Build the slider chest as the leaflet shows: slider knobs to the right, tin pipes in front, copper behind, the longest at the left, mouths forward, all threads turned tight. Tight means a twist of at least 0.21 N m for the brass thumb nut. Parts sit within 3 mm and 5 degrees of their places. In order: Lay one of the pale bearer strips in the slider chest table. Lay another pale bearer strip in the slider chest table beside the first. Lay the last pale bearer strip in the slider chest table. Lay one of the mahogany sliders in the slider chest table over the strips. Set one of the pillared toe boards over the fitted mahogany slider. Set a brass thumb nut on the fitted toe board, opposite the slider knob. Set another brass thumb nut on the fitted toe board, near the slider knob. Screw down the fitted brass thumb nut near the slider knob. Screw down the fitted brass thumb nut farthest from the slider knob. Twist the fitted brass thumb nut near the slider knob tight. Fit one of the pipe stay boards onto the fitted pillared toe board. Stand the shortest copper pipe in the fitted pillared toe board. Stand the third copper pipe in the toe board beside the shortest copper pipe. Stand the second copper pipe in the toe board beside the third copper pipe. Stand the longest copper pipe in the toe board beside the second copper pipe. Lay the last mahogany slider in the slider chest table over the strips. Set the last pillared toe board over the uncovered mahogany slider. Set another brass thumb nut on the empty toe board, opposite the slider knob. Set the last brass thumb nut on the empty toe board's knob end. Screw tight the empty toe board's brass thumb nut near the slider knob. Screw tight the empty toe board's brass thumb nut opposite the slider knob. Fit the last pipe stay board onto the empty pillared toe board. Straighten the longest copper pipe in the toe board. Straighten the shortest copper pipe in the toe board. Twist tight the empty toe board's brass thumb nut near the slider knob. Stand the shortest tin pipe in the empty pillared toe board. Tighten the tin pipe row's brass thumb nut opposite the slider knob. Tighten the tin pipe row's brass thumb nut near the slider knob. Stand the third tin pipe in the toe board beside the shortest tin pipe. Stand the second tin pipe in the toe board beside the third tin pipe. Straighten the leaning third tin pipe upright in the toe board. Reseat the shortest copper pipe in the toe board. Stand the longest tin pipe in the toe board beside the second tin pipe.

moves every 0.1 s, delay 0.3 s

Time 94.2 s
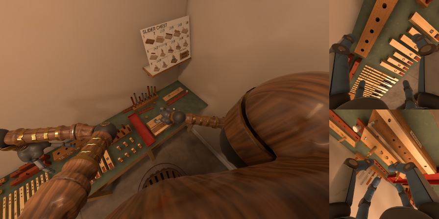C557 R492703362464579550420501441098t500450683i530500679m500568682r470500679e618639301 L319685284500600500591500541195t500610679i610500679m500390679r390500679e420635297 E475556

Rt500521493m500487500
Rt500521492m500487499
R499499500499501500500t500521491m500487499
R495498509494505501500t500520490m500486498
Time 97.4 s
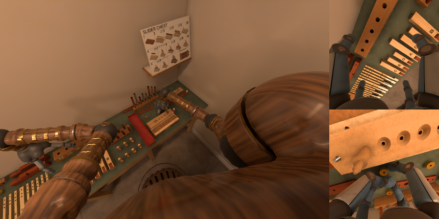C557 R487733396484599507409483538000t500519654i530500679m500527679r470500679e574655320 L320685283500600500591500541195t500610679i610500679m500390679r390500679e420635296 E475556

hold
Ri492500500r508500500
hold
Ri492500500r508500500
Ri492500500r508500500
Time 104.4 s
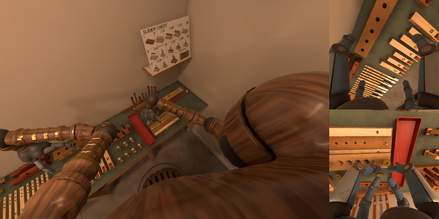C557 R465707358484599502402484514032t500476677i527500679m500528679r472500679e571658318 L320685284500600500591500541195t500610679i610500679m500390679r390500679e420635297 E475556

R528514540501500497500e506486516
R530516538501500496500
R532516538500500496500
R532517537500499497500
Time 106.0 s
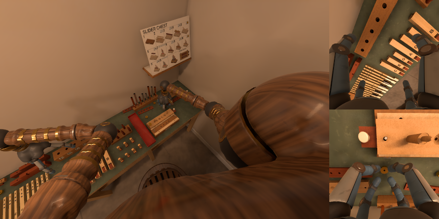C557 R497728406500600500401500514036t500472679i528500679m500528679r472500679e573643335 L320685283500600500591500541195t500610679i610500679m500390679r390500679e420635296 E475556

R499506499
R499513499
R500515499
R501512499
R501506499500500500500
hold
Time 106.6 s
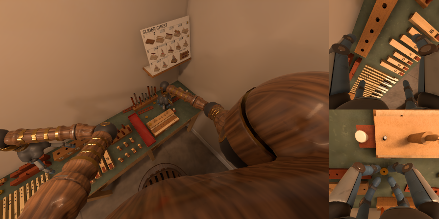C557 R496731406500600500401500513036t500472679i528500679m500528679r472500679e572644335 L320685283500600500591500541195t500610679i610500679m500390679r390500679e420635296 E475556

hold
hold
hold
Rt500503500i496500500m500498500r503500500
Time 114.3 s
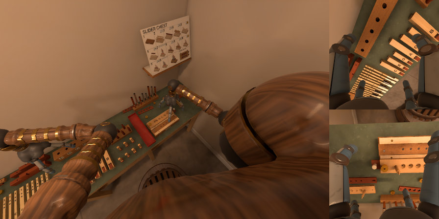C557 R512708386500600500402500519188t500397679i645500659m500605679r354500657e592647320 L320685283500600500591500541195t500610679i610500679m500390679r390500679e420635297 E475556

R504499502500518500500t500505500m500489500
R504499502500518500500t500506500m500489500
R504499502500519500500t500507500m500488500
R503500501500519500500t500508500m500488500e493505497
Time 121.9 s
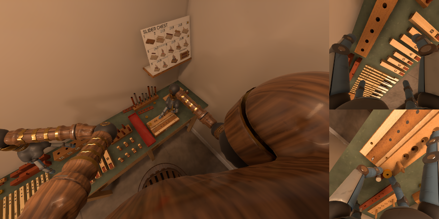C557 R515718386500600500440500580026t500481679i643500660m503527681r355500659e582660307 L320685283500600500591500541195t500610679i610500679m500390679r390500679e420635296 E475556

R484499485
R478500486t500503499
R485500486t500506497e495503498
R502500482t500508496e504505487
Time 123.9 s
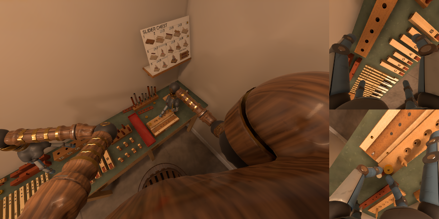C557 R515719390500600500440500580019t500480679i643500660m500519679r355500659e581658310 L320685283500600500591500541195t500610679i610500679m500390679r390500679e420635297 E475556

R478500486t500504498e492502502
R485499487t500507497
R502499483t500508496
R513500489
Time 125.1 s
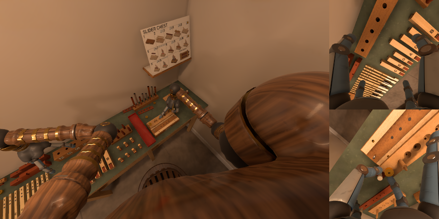C557 R515719388500600500440500580023t500480679i643500660m501522680r355500659e582660307 L320685283500600500591500541195t500610679i610500679m500390679r390500679e420635297 E475556

R478500487t500504499m501501501e492502502
R486499487t500507498m501501501
R502499482t500508497
R513499489t500505497
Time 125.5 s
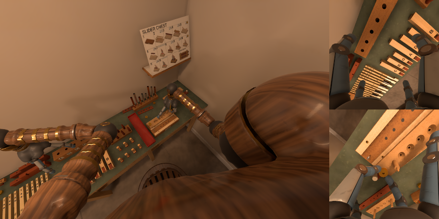C557 R509718387500600500440500580024t500474681i643500660m499518678r355500659e579659310 L319685283500600500591500541195t500610679i610500679m500390679r390500679e420635297 E475556

R514499505t500500499
R516500513t500498501
R520500510t500498501
R514500511
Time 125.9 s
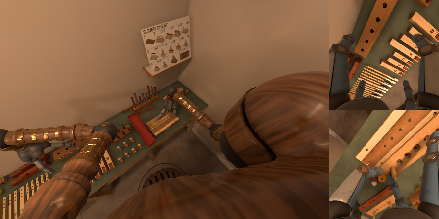C557 R510718382500600500440500580018t500483678i643500660m503521679r355500659e580661305 L320685283500600500591500541195t500610679i610500679m500390679r390500679e420635297 E475556

R498499516m494491496
R488499509m497493497
R486499493m499498499e495500504
R484499484m501501500e495503497
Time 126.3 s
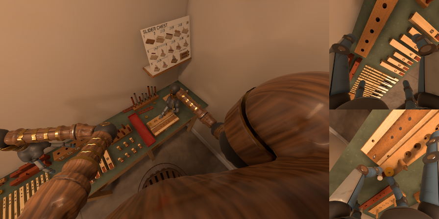C557 R516719387500600500440500580024t500481679i643500660m501524681r355500659e582660307 L320685283500600500591500541195t500610679i610500679m500390679r390500679e420635297 E475556

R477500486e490503501
R485500487t500505498e493504497
R502500483t500507497e503507485
R513499489e507504487
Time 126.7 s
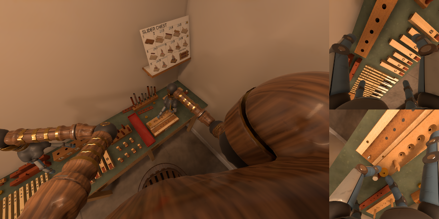C557 R509718387500600500440500580024t500475681i643500660m499519678r355500659e579659310 L319685283500600500591500541195t500610679i610500679m500390679r390500679e420635297 E475556

R514499504t500501500e505497501
R515499512t500499500m499499500e505494508
R520500510e508495504
R514500511t500499500
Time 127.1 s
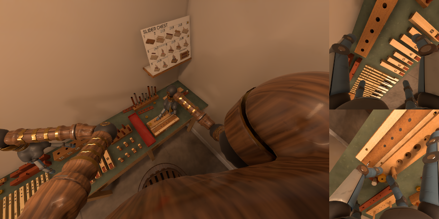C557 R510719382500600500440500580019t500481678i643500660m501520679r355500659e580661305 L320685283500600500591500541195t500610679i610500679m500390679r390500679e421635297 E475556

R499500516m494490497
R487499509m496492497
R486499493m499498499
R484499485m501501500
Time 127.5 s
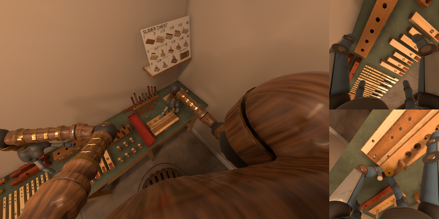C557 R515719388500600500440500580022t500480678i643500660m501522680r355500659e582659307 L320685283500600500591500541195t500610679i610500679m500390679r390500679e420635297 E475556

R478500486t500504499
R485500487t500506498
R502499483t500508497
R513499489e509503488
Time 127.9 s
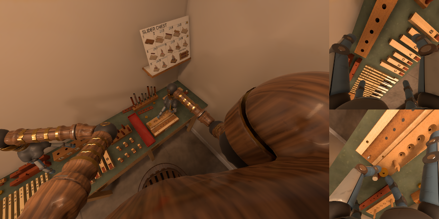C557 R510719387500600500440501580023t500476680i643500660m499518678r355500659e579659309 L319685283500600500591500541195t500610679i610500679m500390679r390500679e420635296 E475556

R514499504t500500499
R516499512t500498500
R520500510t500498501
R514500512m494496499
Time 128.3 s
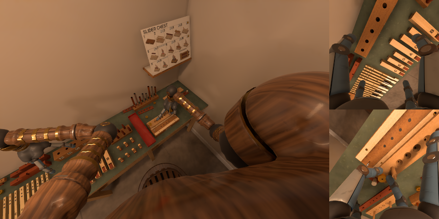C557 R510719383500600500440500580018t500482678i643500660m503520679r355500659e580661305 L320685283500600500591500541195t500610679i610500679m500390679r390500679e421635297 E475556

R499500517m494491497
R488499509m495493497
R487499493m498498499
R485499485m499500500
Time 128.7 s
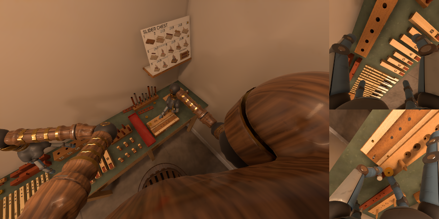C557 R515719388500600500440500580023t500480679i643500660m502523680r355500659e582660307 L320685283500600500591500541195t500610679i610500679m500390679r390500679e420635297 E475556

R477499486
R483499485t500506497m501501500e495503498
R502499482t500508496e504505487
R513500489t500504498e508504487
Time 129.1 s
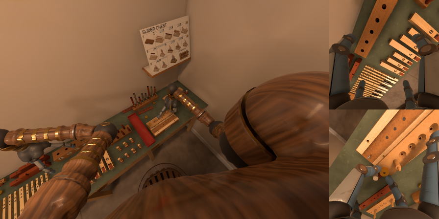C557 R509719387500600500440500580025t500475681i643500660m499519679r355500659e579659309 L319685283500600500591500541195t500610679i610500679m500390679r390500679e420635296 E475556

R513499505t500500501
R516499513t500499501m499499500
R521500510m496497499
R517500508m495494498
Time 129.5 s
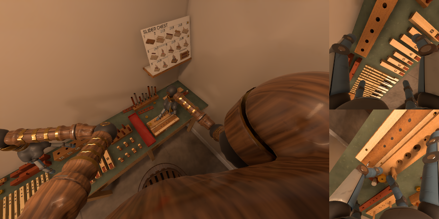C557 R510719382500600500440500580019t500482678i643500660m501521679r355500659e580661305 L320685284500600500591500541195t500610679i610500679m500390679r390500679e421635297 E475556

R506499510m494490496
R498499508m497492497
Rm499499500
R499499500m501501501
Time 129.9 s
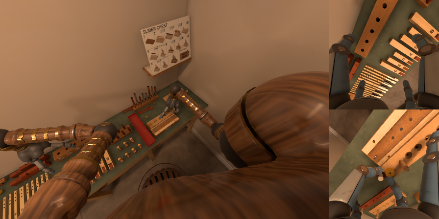C557 R516719387500600500440500580021t500481679i643500660m500522680r355500659e582660306 L320685283500600500591500541195t500610679i610500679m500390679r390500679e420635296 E475556

hold
Rm501501500
Rt500494500m501506500
Rt500493500m500508500
Rm500507500
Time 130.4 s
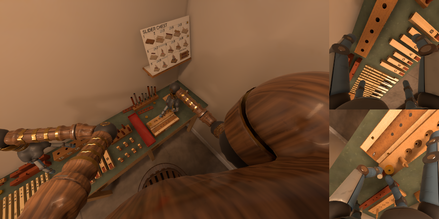C557 R516719389500600500440500580018t500481679i643500660m499519679r355500659e582659309 L320685283500600500591500541195t500610679i610500679m500390679r390500679e420635297 E475556

Rt500497500
hold
hold
R497498497
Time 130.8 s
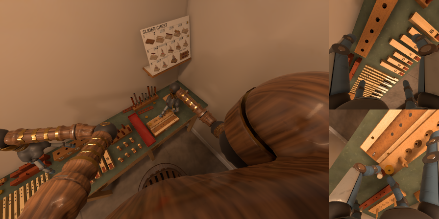C557 R515719389500600500440500580032t500474679i643500660m500526679r355500659e582659309 L320685283500600500591500541195t500610679i610500679m500390679r390500679e420635297 E475556

R493498494
R491498492500499500500
R492498492500497500500
R495499495499492501500
R498500498498487502500
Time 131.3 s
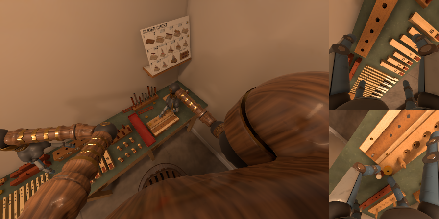C557 R514718388500600500440500580034t500473679i643500660m500527679r355500659e581659309 L320685283500600500591500541195t500610679i610500679m500390679r390500679e420635297 E475556

R500500499498484502500e508490512
R500500499498482502500
R501499500498482502500
R500500500498483502500
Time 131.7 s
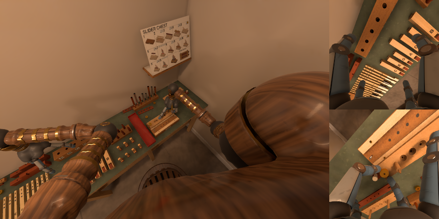C557 R512718387499600498431500572034t500473679i643500660m500527679r355500659e581659310 L320685283500600500591500541195t500610679i610500679m500390679r390500679e420635297 E475556

R500500500498488502500
R500499499499495501500
hold
hold
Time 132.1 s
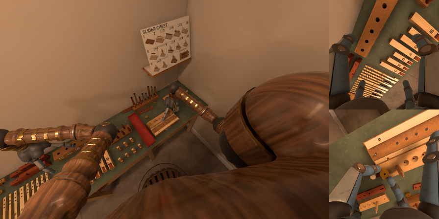C557 R511719387497600495414500551034t500473679i643500660m500527679r355500659e585655314 L320685283500600500591500541195t500610679i610500679m500390679r390500679e420635297 E475556

Rt500501500i503500498r499500498
Rt500505500m500495500
hold
Rt500505500m500495500
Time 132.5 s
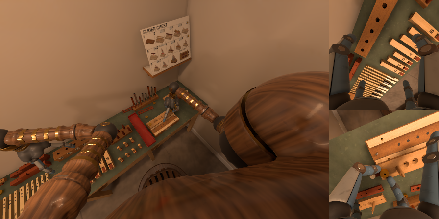C557 R511719387496600494412500547034t500473679i643500660m500527679r355500659e585654315 L320685283500600500591500541195t500610679i610500679m500390679r390500679e420635297 E475556

Rt500505500m500495500
Rt500501500m500495500
Rt500507496i499500501m500490495r495500496
Rt500519488i494500505m500473482r498500499
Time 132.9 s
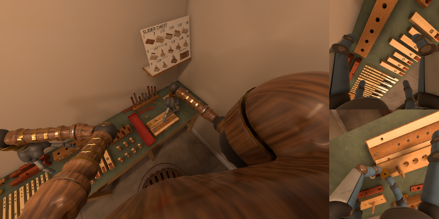C557 R511719387496600494412500547024t500478679i646500658m500522679r359500662e585654315 L320685283500600500591500541195t500610679i610500679m500390679r390500679e420635297 E475556

Rt500529480i492500506m500460469r502500502
R500499499500504500500t500531478i492500506m500458466r508500506
R499499499500512500500i492500506r508500506
R498498499500516500500t500530479i492500506m499459467r508500506
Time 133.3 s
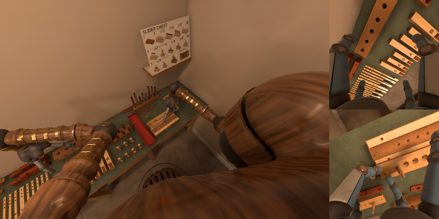C557 R511719387496600494412500547020t500480678i643500660m500520678r358500661e585654315 L320685283500600500591500541195t500610679i610500679m500390679r390500679e420635297 E475556

R497498499501517500500i492500505m497459468r508500505
R497498499501518500500i492500505m496459468r508500505
R497498500500518500500i492500505m494459468r507500504e492505496
R497498500500518500500i492500505r507500504
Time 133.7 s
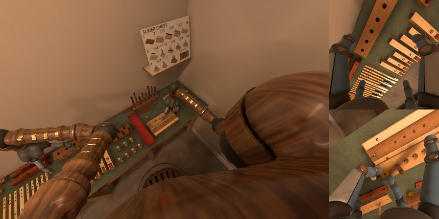C557 R511719387496600494421500562019t500481678i633500667m503519678r367500668e583656313 L320685283500600500591500541195t500610679i610500679m500390679r390500679e420635296 E475556

R497498500501518500500i491500505r507500504
R496498500501518501500i491500504r506500503
R496498500501518501500
R496498499501518501500t501531479i496500502m493460469r503500501
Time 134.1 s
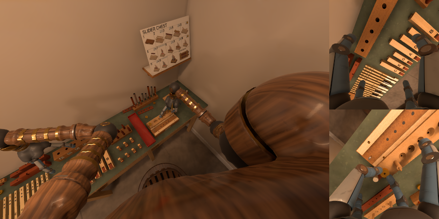C557 R511719387495600495438501578019t500480678i625500672m504519678r375500673e580659309 L319685283500600500591500541195t500610679i610500679m500390679r390500679e420635297 E475556

R496498500501518500500t501531479m492461469r503500501e492505495
R496498500500514500500e495503499
Rt501532479r503500501e497501501
R494500499501502501500m504466473
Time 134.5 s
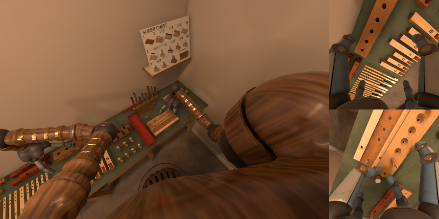C557 R512719387494600497464500593019t500479678i616500677m504518677r381500676e576663305 L319685284500600500591500541195t500610679i610500679m500390679r390500679e420635297 E475556

hold
Rt500531479m504468475
Rt500516491m502484489
R494500499t500499500m499500500
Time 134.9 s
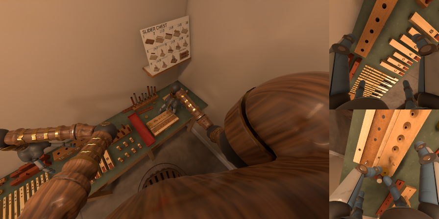C557 R512719387494600498472500596014t500479679i615500677m496513674r385500677e575663304 L319685284500600500591500541195t500610679i610500679m500390679r390500679e420635297 E475556

Rm500501500
R495500499t500499499m500503500
Rt500501499m501504501
Rt500500498m501504500
Rm501504501
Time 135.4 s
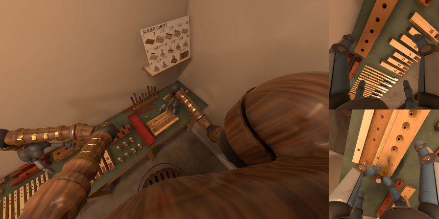C557 R512719388494600499472500596019t500474680i615500677m495513674r385500677e575663304 L319685284500600500591500541195t500610679i610500679m500390679r390500679e420635297 E475556

Rt500501498
hold
Rt500502499
R500496497500498500500
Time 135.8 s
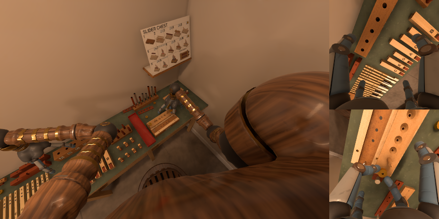C557 R511719387494600498472500596025t500472679i615500677m496517674r385500677e575664304 L320685283500600500591500541195t500610679i610500679m500390679r390500679e420635297 E475556

R501492495500495500500t500503499
R502492496500490500500
R501496498500485500500t500500501i514500493m502504502r486500493
R500498499500482500500t500499501i520500489m503506503r479500489
R500499500500482500500i524500485m503506503r478500487e510489514
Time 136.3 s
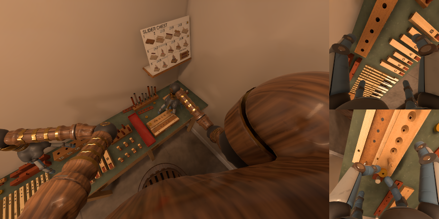C557 R511717386494600498469500595025t500474678i615500677m496518675r385500677e576663304 L320685283500600500591500541195t500610679i610500679m500390679r390500679e420635297 E475556

R500499500500482500500m502505502r485500489
R501499499499482500500i511500491r490500492
R501499499499482500500i507500494r492500493
R500499499500483500500r491500492
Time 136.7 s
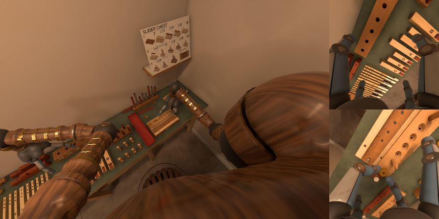C557 R511716386494600497446499584030t500474679i633500668m499523677r365500667e580660307 L320685283500600500591500541195t500610679i610500679m500390679r390500679e420635297 E475556

R500499499500483500500m500501501r495500496
R500499499500482501500r495500496
R500502500500485501500r496500496
R500506500500490500500r498500498
